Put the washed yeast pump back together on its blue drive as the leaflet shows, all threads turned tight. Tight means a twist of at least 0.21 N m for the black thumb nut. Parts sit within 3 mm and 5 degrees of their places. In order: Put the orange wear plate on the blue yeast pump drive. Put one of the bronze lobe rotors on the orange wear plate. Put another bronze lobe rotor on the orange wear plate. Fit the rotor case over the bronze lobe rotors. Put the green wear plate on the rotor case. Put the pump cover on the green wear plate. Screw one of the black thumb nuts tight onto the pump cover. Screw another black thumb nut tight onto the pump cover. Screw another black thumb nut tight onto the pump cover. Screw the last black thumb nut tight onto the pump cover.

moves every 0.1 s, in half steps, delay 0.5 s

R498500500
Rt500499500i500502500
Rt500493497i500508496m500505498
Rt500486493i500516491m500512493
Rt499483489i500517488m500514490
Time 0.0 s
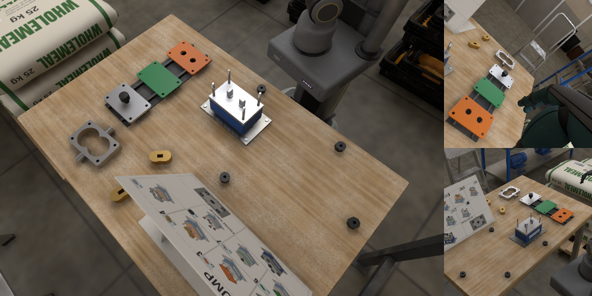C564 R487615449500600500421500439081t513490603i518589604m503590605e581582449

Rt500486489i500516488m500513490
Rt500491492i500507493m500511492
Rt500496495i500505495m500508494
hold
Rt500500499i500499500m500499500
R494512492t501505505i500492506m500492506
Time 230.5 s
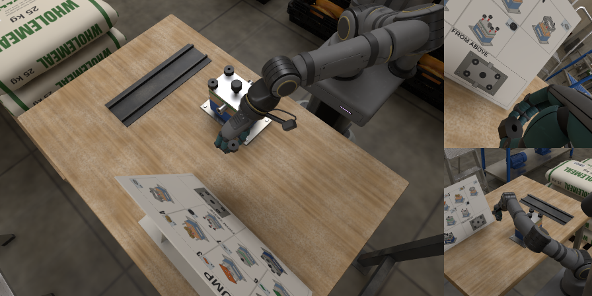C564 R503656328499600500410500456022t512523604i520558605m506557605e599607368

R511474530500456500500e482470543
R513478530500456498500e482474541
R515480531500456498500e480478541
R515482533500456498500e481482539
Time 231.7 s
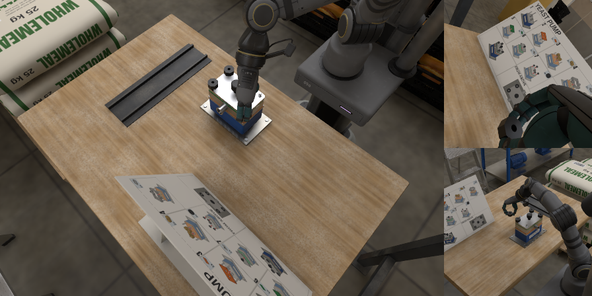C564 R511643344499600500473500404023t513522604i520558605m506557605e590588393

R522500543502456500500m500496499
R522502545502456498500t501510498i499494499m500496499
R520504543502456498500t501512497i499493498m500495499
R518506539500458498500
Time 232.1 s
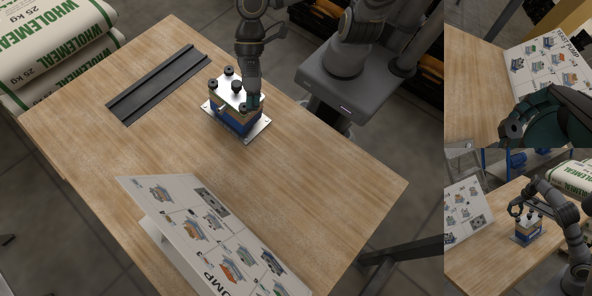C564 R514642351500600500500500400023t513522604i520558605m506557605e586587396

R513508530500462500500t501513497i499492498m500494498
R511510522500468500500
R506518512500478500500t500509498i500494499m500496499
R504524508
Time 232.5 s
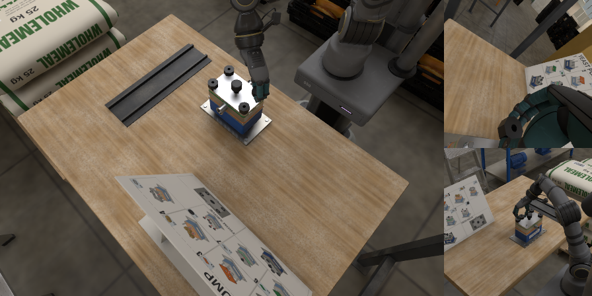C564 R518643359500600500527500404022t513522604i520558605m505557605e584587398

Rt501509498
R500508504
hold
hold
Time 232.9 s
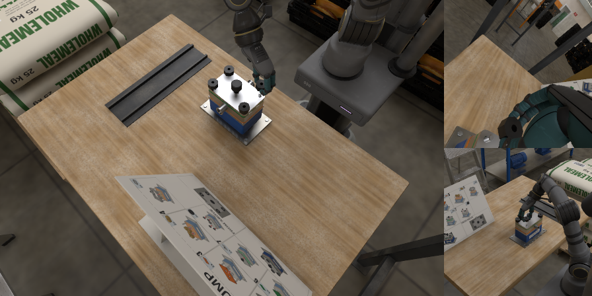C564 R521644364500600500549500413022t512522604i520557605m505556605e582587398

hold
R498502498500500498500
R494506498498500496500
R494510498
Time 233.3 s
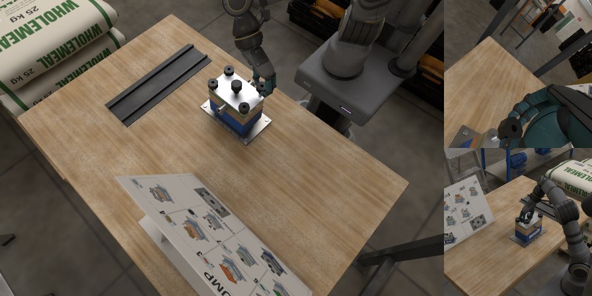C564 R521647365500600500551500414022t512522604i521557605m505557605e581588397

R496512498498500496500
R498512500
R498512500
R498514500
R500514500
R500514500
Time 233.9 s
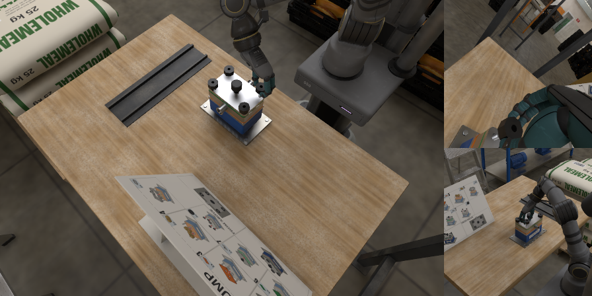C564 R521648364501600499551498414022t512522604i521557605m505557605e580588396

R500512500500502502500
R498508500500516500500e512494502
R498502500500532500500t502510498e523488513
R498502500500542500500t502511497i498493498m500496498
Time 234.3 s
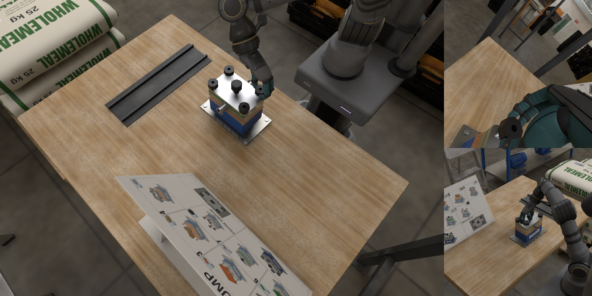C564 R521651364503600498551497414022t512522604i521557605m505557605e579589395

R500502500500546500500t503513497m500495498
R500502500500546500500i498492498
R498502500500544500500
R498502500500530500500t502512497i499493498m500496499
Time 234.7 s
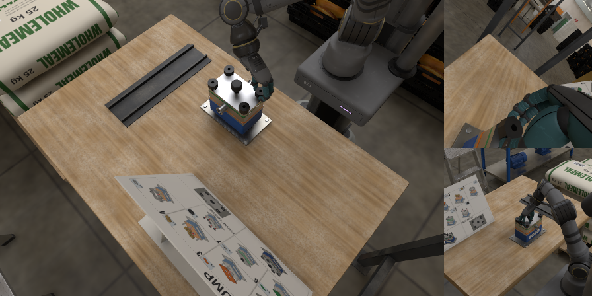C564 R521653365502600498549497413022t512522604i521557605m505556605e580589395

Rt502514496
hold
hold
R498500498t503513497i498492498
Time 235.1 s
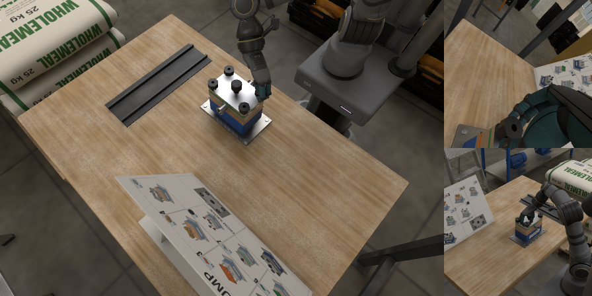C564 R521653365502600498523498403021t512522604i520557605m505555605e585585401

hold
hold
hold
Rt502512497i499494498
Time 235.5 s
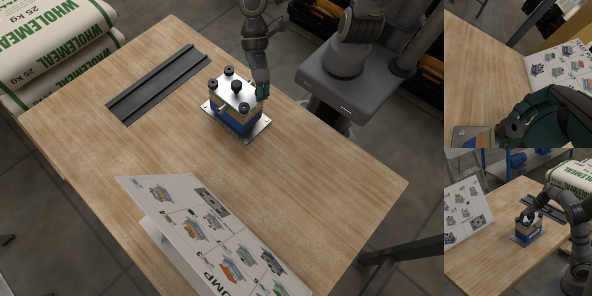C564 R521653365501600498510498401021t512523604i520557605m505555605e587584406

Rt501505499i500497499m500499499
Rt500499500i500501500m500501500
Rt500499500i500501500
Rt500498500i500502500m500502500
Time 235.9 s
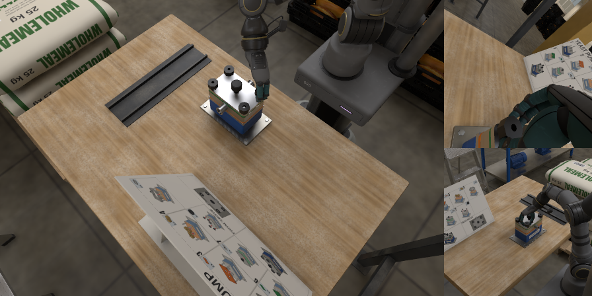C564 R521653365501600498510498401021t513522604i520557605m505555605e587584406

Rt500498500i500502500m500503500
Rt500497500i500503500m500503500
Ri500501500
Rm500502500
hold
Rm500502500
Ri500501500
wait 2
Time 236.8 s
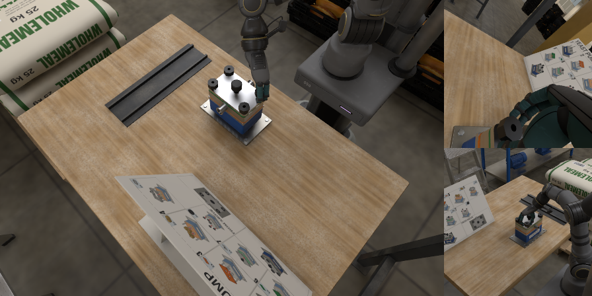C564 R521653365501600498510498401030t513517605i520561605m505560605e587584406

R523500517502502502500
R539502531504502502500
R517502527
R472500511m500497500e497508430
R440500494m500493499
R445502472m499490499
R470504453i499496500m499489498
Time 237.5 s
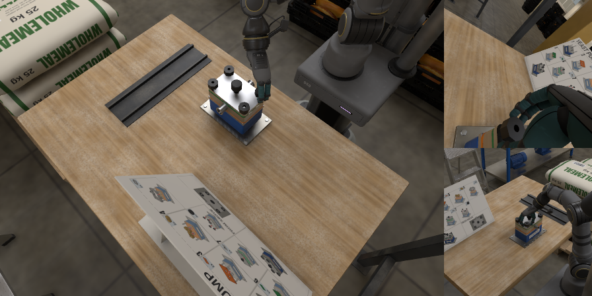C564 R523653366500600499510499400032t513517605i520561605m505562605e588583409

R506502456i499494500m500497500
R535500475500500502500m500501500
R548498496i500499500
R556498506500500500500t505504500i500501500m500502500
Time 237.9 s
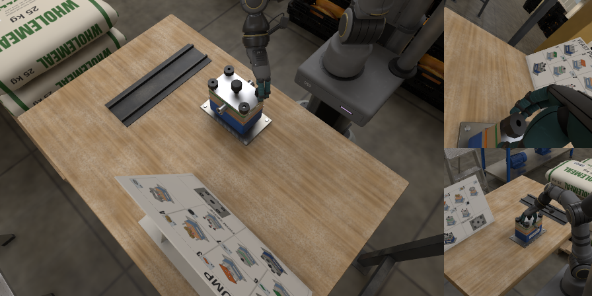C564 R520653367500600500510500401036t513517605i521567605m506565606e588583408

R541500522t508509500i500501500e484494653
R516502545t507511499e481504625
R484502547500500498500t502504500e486504545
R467500525t499500500e484502495
